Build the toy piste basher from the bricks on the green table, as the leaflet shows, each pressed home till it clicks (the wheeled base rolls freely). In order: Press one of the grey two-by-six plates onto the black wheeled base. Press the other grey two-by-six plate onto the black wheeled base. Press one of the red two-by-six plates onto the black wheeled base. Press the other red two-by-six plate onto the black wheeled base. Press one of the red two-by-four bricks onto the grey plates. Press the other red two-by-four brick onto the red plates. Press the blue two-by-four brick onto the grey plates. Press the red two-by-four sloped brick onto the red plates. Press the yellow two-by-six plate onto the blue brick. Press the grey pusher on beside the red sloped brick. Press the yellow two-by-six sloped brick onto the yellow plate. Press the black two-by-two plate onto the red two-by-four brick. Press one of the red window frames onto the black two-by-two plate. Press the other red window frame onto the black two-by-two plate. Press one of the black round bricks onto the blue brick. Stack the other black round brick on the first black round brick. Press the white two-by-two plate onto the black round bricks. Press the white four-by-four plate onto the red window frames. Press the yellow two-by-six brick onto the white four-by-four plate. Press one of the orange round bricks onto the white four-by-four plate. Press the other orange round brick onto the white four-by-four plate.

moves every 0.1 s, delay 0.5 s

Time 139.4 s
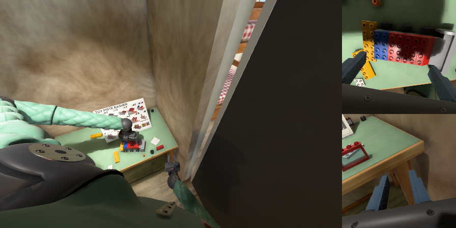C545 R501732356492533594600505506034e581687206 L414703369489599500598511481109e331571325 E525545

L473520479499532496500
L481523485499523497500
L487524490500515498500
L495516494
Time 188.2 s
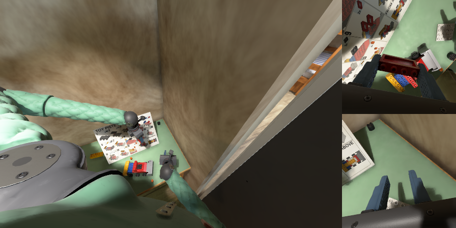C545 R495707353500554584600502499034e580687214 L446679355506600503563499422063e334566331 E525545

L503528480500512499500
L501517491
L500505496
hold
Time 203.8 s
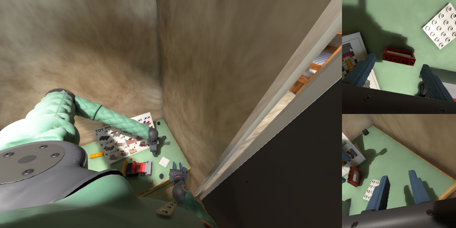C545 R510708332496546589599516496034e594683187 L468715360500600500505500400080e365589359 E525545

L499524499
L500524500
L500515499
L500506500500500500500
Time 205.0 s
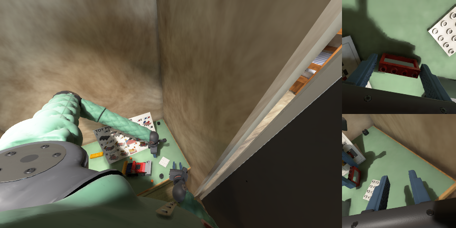C545 R510708332496546589599516496034e594683187 L468725361500600500505500400063e369593361 E525545

L500496498
L499481496
L496464493
L489454481
L481455468e470476482
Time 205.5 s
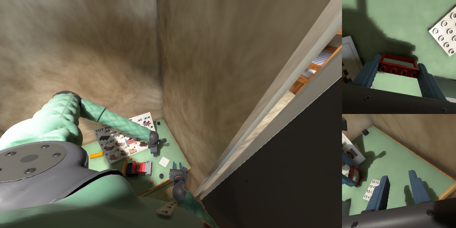C545 R510708332496546589599516496034e594683187 L468725361500600500505500400063e369593361 E525545

L473464456e467478477
L469475451e467483473
L469484450e470488472
L471491453e475490475
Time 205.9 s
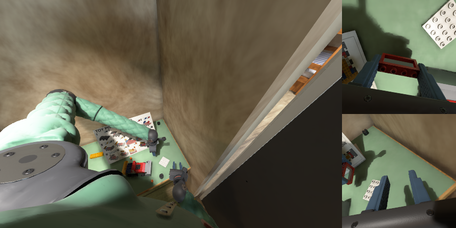C546 R510708332496546589599516496034e594683186 L467716359500600500505500400063e365590359 E525545

L478504464
L486514476
L494512488
hold
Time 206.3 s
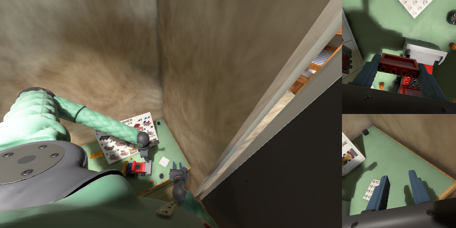C545 R510708332496546589599516496034e594683187 L455702341500600500505500400063e351581350 E525545

hold
L501499499
hold
L501504498
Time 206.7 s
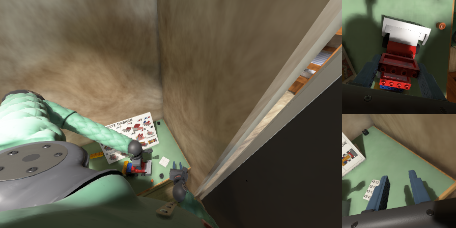C545 R511708333496546589599516496034e595683188 L447705328500600500505500400063e345580343 E525545

L501508498
L501508498
L500505498
hold
L499500498
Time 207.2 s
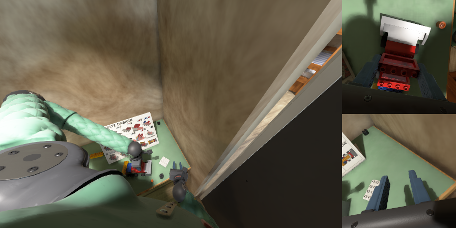C545 R511708332496546589599516496034e594683187 L447705328500600500505500400063e345580343 E525545

hold
L500500499
L500500500
L500500500
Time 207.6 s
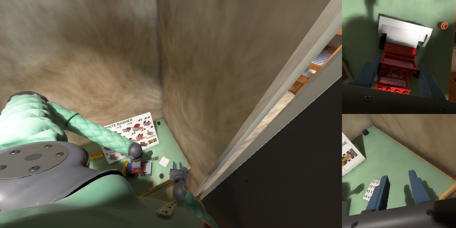C545 R511708332496546589599516496034e594683187 L447709328500600500505500400063e346582343 E525545

L500500500
L501501500
L501506500
L500511499
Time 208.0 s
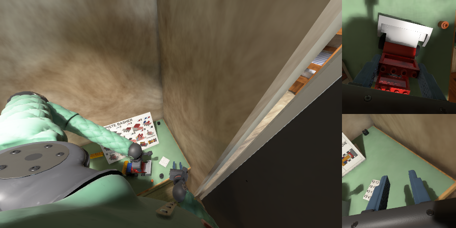C545 R511708333496546589599516496034e594683187 L447709328500600500505500400063e346582344 E525545

L500512499
L499512499
hold
hold
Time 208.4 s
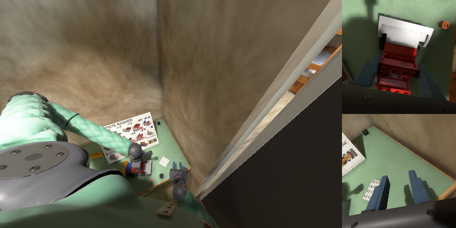C545 R511708333496546589599516496034e594683187 L447710328500600499505499400063e347582344 E525545

L499505499
L499499499
L500497499
hold
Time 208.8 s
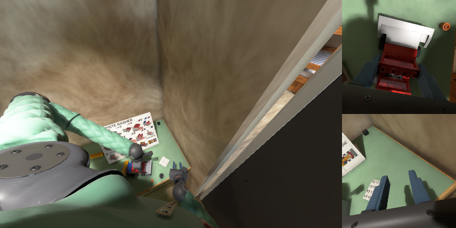C545 R510709333496546589599516496034e594683188 L447711329500600500505500400063e347583345 E525545

hold
L501498498501500500500
hold
hold
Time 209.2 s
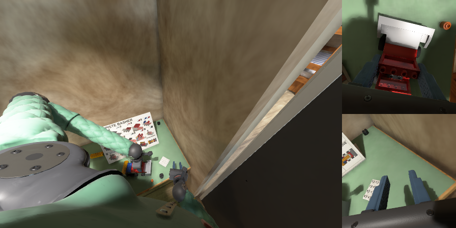C545 R511708333496546589599516496034e594683188 L447711328500600500505500400063e346583344 E525545

L500498499
hold
hold
L501498499500500500510
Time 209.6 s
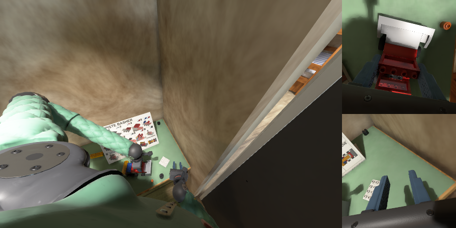C545 R511708332496546589599516496034e594683187 L447711328500600500505500400063e346583343 E525545

hold
hold
hold
R501499498 L500498499
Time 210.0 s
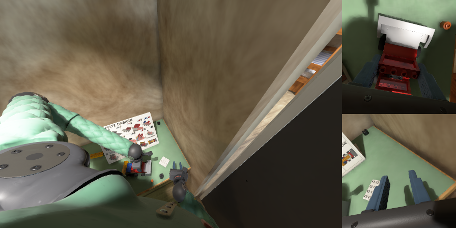C545 R511708332496546589599516496034e594683187 L447711328500600500505500400063e346583343 E525545

R504496491500500503500 L500488499
R509493482501500506500 L501474499
R516495470502499510500 L505465497500499500500
R521501461502499512500 L512463494500497500500e498488500
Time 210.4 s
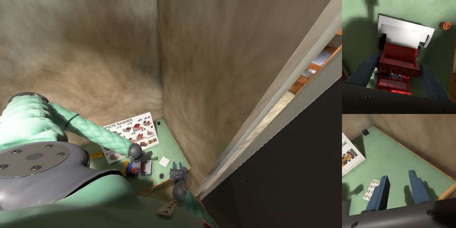C545 R511708332496546589599516496034e594683187 L447711328500600500505500400073e346583343 E525545

R522506458502499513500 L529477488500492501500
R519508463502500512500e515481460 L547497483500487501475
R516511470502500511500e510484466 L556515481500484500500
R512510477501500509500e505488473 L555524482500485500500
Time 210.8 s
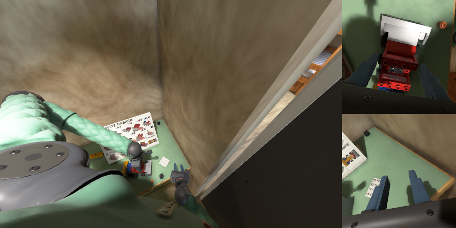C545 R513707328494545589598521496034e597682183 L447704328500600500505500400073e345580341 E525545

R506507486501499506500e501493483 L547532483500486500500
R503502493 L540536484500487500500
R500499497 L527536489500491500500
L516532493500495499500
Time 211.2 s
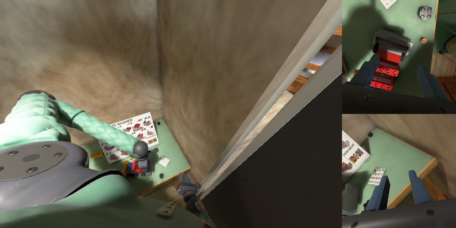C545 R521710313485541590592539498034e605674166 L461698324500600500518500402056e351584349 E525545

L507520496
hold
hold
hold
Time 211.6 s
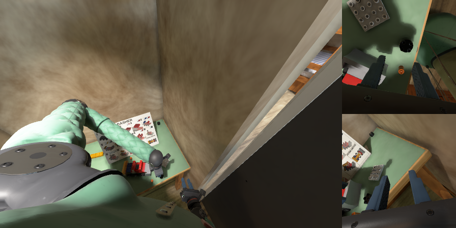C545 R523712307481539590589545499034e605670156 L481714317499600500539500408048e375608360 E525545

hold
hold
hold
R500499500
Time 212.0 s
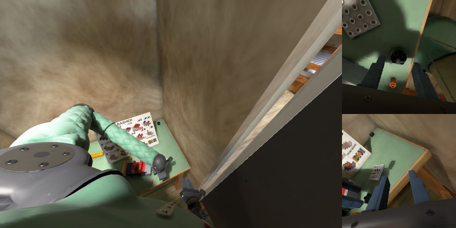C545 R523712308481539590589545499034e605670157 L483719316500600500540500408048e377612359 E525545

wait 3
L502512500
L502523500e511510501
L502522499
L501512500
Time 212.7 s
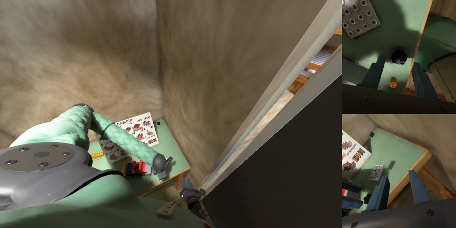C545 R523712308481539590589545499034e605670157 L482719316500600500540500408048e377612359 E525545

L500505499
L500502499501500500460
L500500498501500500460
L500499499500500500460
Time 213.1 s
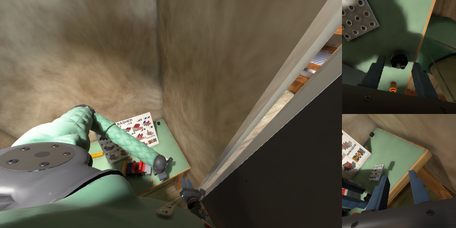C545 R523712308481539590589545499034e606670157 L483726317500600500540500408048e380615359 E525545

L501499499500500500469
hold
hold
hold
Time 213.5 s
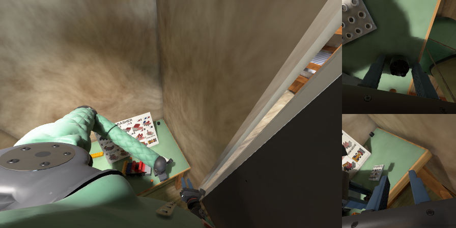C545 R523712308481539590589545499034e605670157 L483728316500600500540500408040e380616359 E525545

hold
L499495499
L495480497
L489464494498501501500
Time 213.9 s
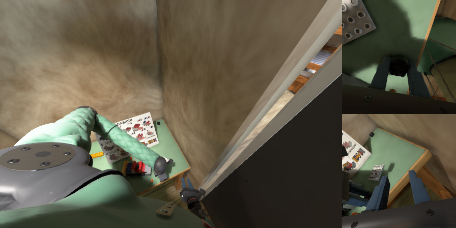C545 R523712308481539590589545499034e605670157 L483728316500600500540500408030e380616359 E525545

L474456489494505502500e472466499
L459456485489508502500e460455493
L447462485486510502500e451449485
L441470488486510502500e448450476
L437475494488510501500e445449467
